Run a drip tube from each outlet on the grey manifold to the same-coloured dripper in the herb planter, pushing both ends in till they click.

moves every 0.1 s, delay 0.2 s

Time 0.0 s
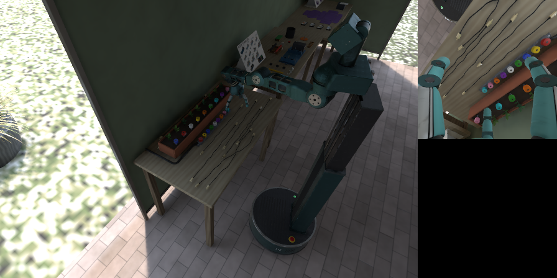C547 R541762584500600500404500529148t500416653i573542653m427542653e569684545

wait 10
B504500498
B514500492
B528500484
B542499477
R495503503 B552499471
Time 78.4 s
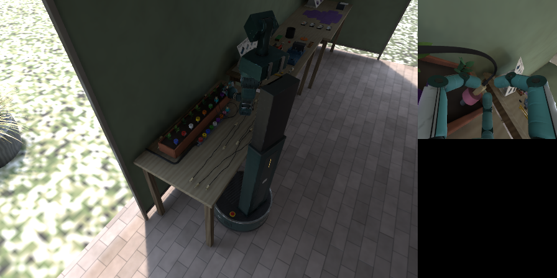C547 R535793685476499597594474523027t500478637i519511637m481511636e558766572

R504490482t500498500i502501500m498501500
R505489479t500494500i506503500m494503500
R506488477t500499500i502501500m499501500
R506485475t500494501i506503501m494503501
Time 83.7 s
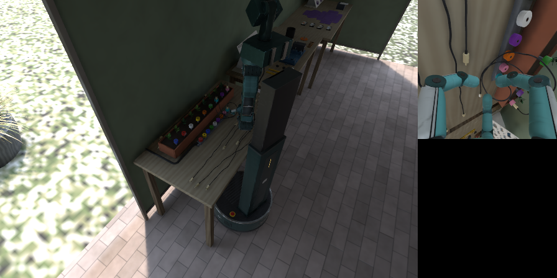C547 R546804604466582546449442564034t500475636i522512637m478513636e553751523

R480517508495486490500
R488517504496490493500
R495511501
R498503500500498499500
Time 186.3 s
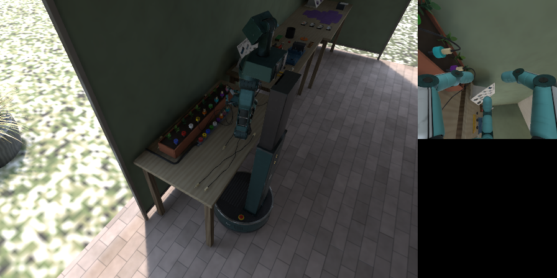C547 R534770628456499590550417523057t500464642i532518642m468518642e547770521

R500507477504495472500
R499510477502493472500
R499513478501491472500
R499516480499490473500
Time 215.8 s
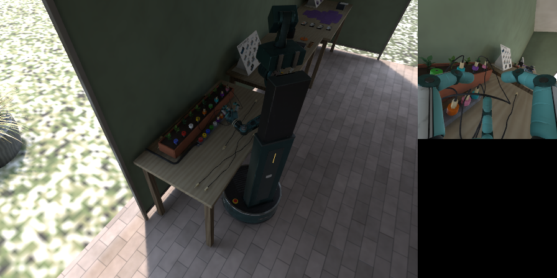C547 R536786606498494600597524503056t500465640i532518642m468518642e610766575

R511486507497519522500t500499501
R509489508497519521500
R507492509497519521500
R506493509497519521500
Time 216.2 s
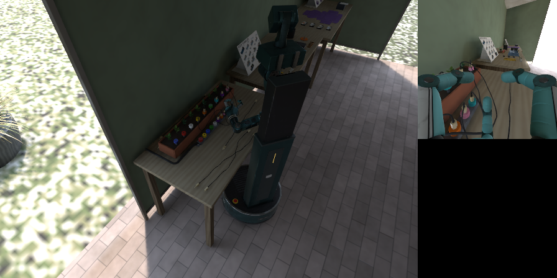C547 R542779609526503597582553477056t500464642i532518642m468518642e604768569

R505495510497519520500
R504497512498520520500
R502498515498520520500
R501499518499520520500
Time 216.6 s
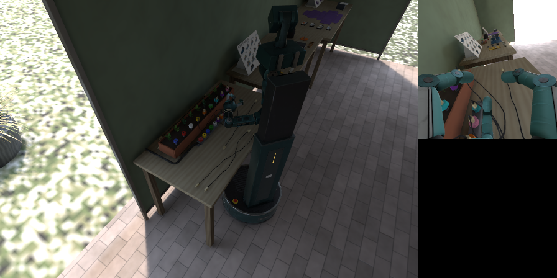C547 R546777613549518586553572455056t500464642i532518642m468518642e594770564

R501500522499520520500
R501501525499520520500
R503502528500520520500
R504502532501520519500
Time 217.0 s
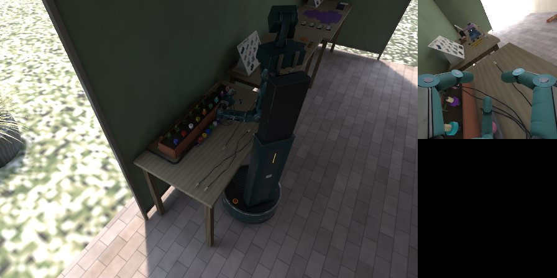C547 R547778621564536568515581443056t500464642i532518642m468518642e580771563

R507503536501520519500
R509504539501520520500t500501500i499500500m501500500
R514506542502520520500t500501499i499500499m501500499
R517507544503520519500t500502497i498499497m502499497
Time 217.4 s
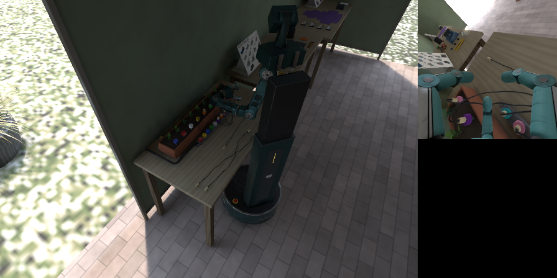C547 R550779634568555549474580446056t500464642i532518642m468518642e567769569

R522509545503520519500t500502499i497498499m503498499
R526510545503520519500t500508497i490494496m510494496
R531513543503520520500t500502497i498499496m502499496
R535515541503520520500t500504499i495497497m505497497
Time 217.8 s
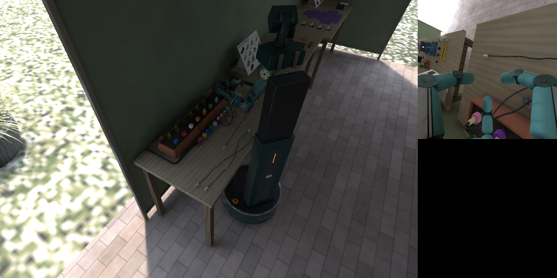C547 R558783652562572531439569462051t500466640i529517640m471517640e560765582

R538517537504520519500t500498500i502501499m499501499
R539519532504520519500t500499499i499500500m501500500
R539522526504520519500t500501498
R538524521503521519500t500503499i498499500m502499500
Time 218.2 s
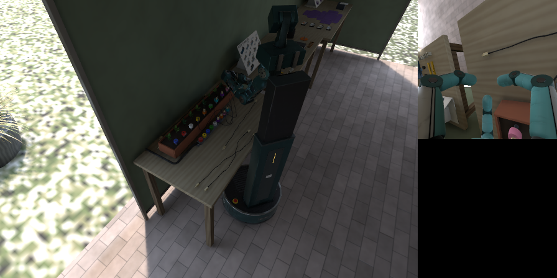C547 R572790668547586518414550488042t500469638i525514637m475514637e562760597

R536527515503521519500
R533528510503521519500t500502500i499500500m501500500
R528529504502519518500t500505497i493496496m506496496
R522528500502518516500t500502500i498499500m502499500
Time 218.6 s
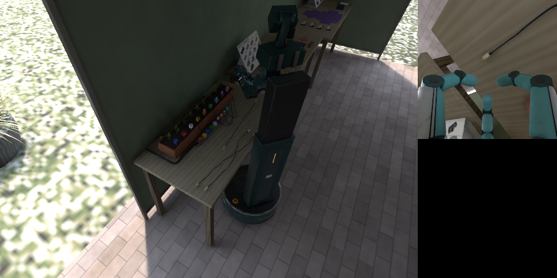C547 R587801676526596511405524518039t500472637i524514637m477513637e571757608

R515525497501514513500t500503499i495497498m505497498
R508520496500510509500t500507497i490494495m510494495
R503511497500506505500t500501501i502501501m498501501
hold
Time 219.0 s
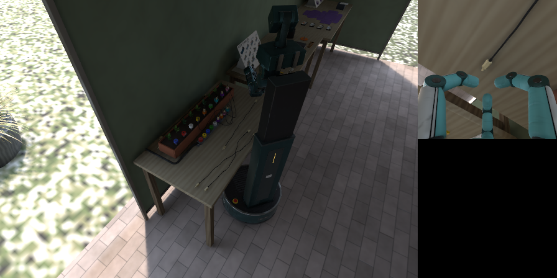C547 R595813676507599509409503541030t500475636i519511635m481511635e579755612

R500500500
Rt500498501
R500502500
R500513496500502500500
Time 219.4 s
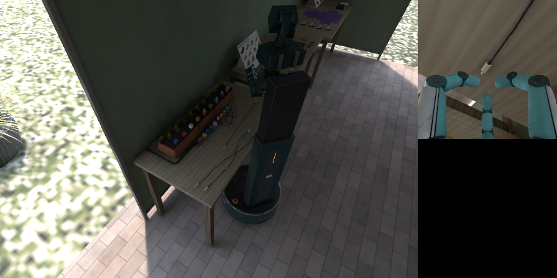C547 R596814675505599509410500544032t500476637i521512636m479512636e581755612

R501525492500504500500
R501529492500504500500
R501525495
R500518498
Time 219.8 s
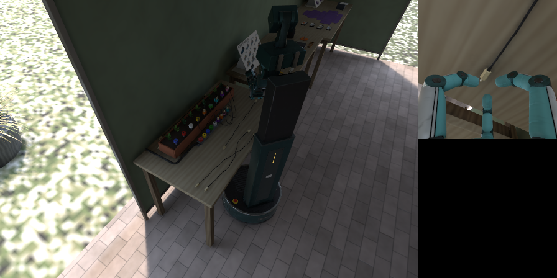C547 R596821673505599509412500547034t500475637i522513636m478513636e581756611

R500512500
R500507500
R500505500
hold
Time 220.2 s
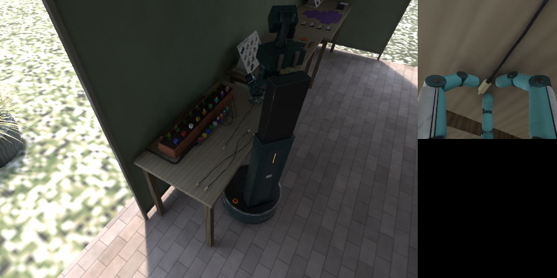C547 R596828673505599509412500548034t500475637i522513636m478513636e581755612

hold
Rt500504500i498499500m502499500
Rt500506500i496498500m504498500
Rt500506500
Rt500504500i496498500m504498500
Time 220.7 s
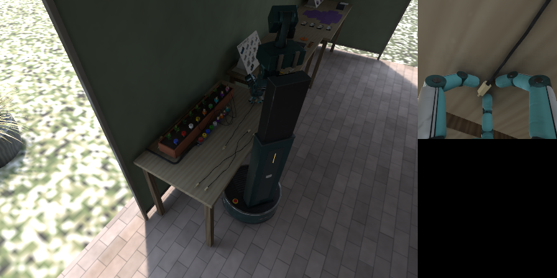C547 R596829673505599509412500548033t500476637i522512636m478513636e581755612

Rt500503500i496498500m504498500
Rt500503500i496498500m504498500
Rt500504499i496498500m500500501
Rt500499499i496498500m499500500
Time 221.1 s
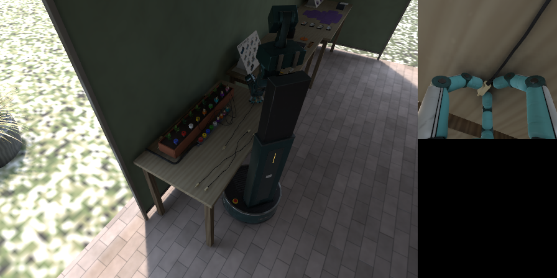C547 R596829673505599509412500548022t500482637i517510636m483510636e581755612

Rt500500499i499500500m501499499
Rt500503498i496498497m506497497
Rt500505498i496498497m506496497
R500498500t500504498
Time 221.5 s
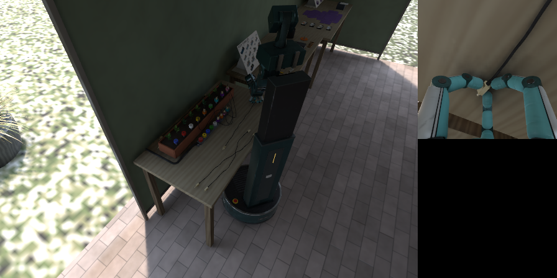C547 R596829672505599509412500548019t500482637i514508637m483510637e581755612

R500494500
R500489500t500504498
R500484500t500505497i496498497m505497497
R500480500
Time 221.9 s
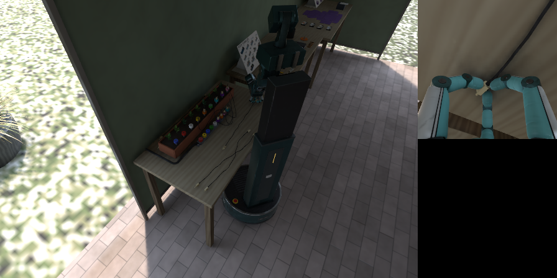C547 R596828672505599509412500548015t500483637i512507635m486508636e581755612

R500479500t500506497i495497497m506497497
R500486500t500507496i495497497m506496496
Rt500508496i494497496m507496495
hold
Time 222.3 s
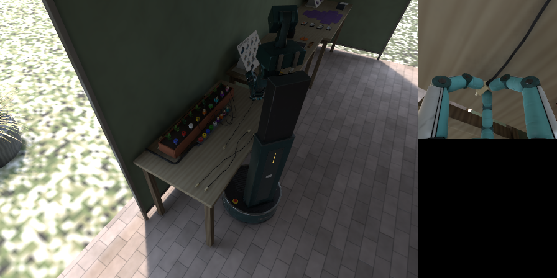C547 R596820672505599509412500548014t500483637i511507635m486508636e581756610

Rt500509495i493496495m508495494
hold
Rt500510494i492496494m509495493
hold
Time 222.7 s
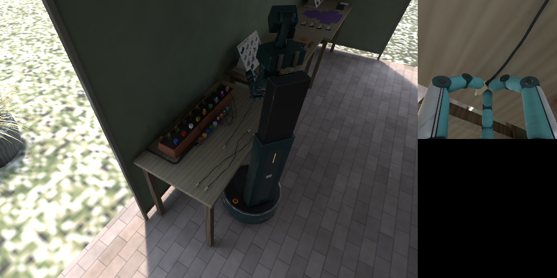C547 R596819672505599509412500548013t500483637i511506635m488507636e581757610

Rt500511493i492495494m509495493
Rt500512492i491495493m510494492
hold
Rt500513492i491494492m510494491
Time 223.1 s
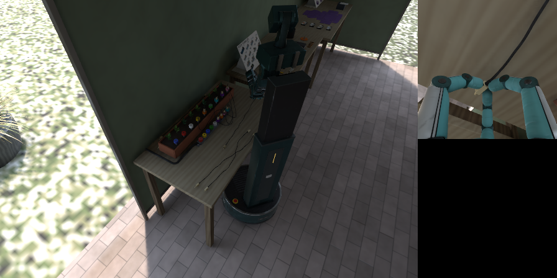C547 R596819672505599509412500548012t500482637i510506634m488507635e581757610

hold
Rt500515491i490494491m511493491
hold
Rt500516490i490493490m511493490
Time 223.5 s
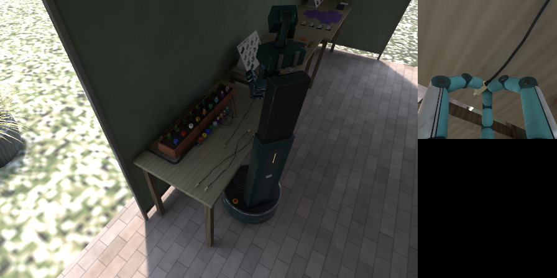C547 R596819672505599509412500548011t500482637i509505634m489506635e581757610

Rt500516489i489493489m512492489
hold
Rt500517488i488492488m513492488
hold
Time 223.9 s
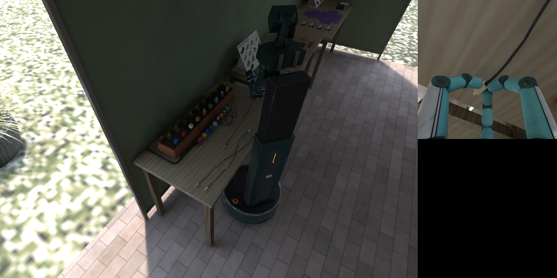C547 R596819672505599509412500548010t500482637i509505634m490506635e581757610

Rt500519488i486492487m516491486
hold
Ri485491486m516491485
Rt500521487i484491485m517490484
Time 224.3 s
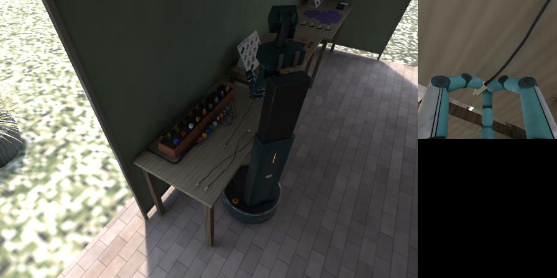C547 R596819672505599509412500548010t500482637i508505634m490506635e581757610

Rt500521486i484491484m517490483
Rt500522485i483490483m518490482
hold
Rt500523484i482490481m519489480
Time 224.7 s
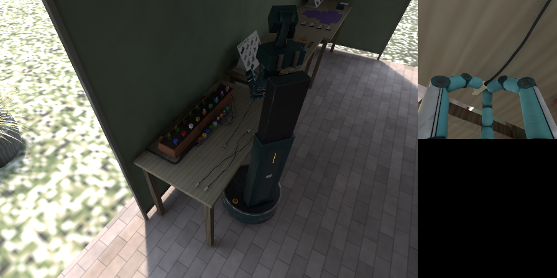C547 R596819672505599509412500548009t500481637i507504634m491505635e581757610

hold
Rt500524483i482489480m520489479
hold
Rt500525482i481489479m520488478
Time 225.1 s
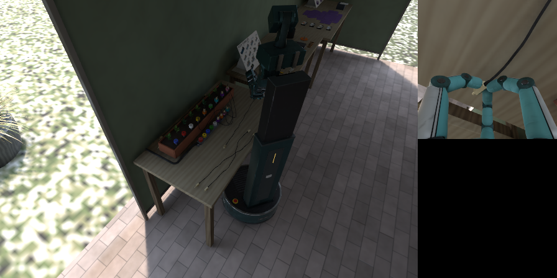C547 R596819672505599509412500548008t500481637i507504634m491505635e581757610

Rt500526482i480489478m521488477
hold
Rt500527480i480488476m522487475
hold
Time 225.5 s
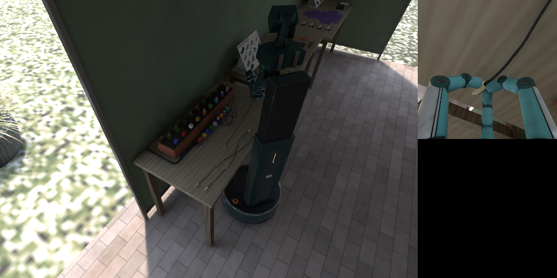C547 R596819672505599509412500548008t500481637i507504634m492505635e581757610

Rt500528479i479488475
hold
hold
hold
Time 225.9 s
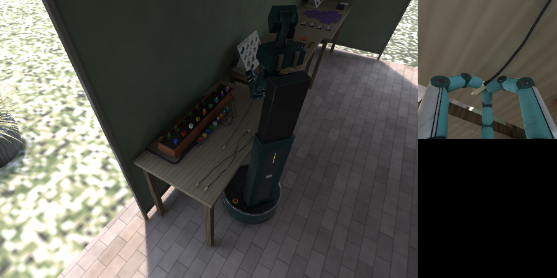C547 R596819672505599509412500548007t500481638i506504634m492505635e581757610

Rt500526482i481489479m520488478
Rt500523485i485491484m517490483
Rt500522486m516491484
Rt500523485
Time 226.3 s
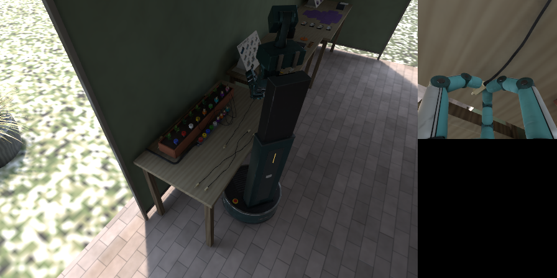C547 R596819672505599509412500548007t500481638i506504635m492505635e581757610

hold
hold
hold
hold
